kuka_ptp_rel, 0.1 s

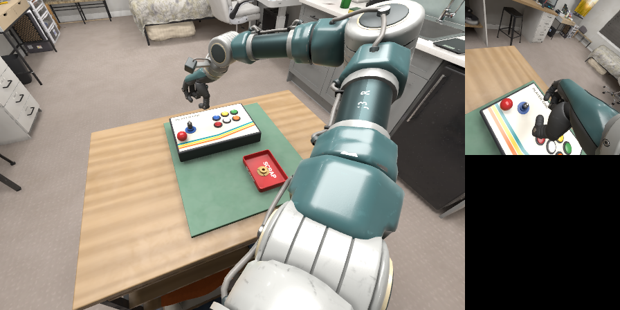R joints -10 107 -5 91 110 -38 10, 518 -492 161, 2 14 -99, 99 -15 0, 20, tips 17 22 106, 17 71 108, 6 44 74, -9 40 66, -21 39 60. Torso joints 671. Head -56 47. Camera 96 -72 557, 37 -56 -74, -83 -55 0

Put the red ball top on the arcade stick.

PTP_REL {A1 3.54, A2 -2.51, A3 -1.44, A4 -0.28, A5 -1.09, A6 -2.58, A7 -3.03}
GRIP(20.1)
SET_torso({t1 1.4})
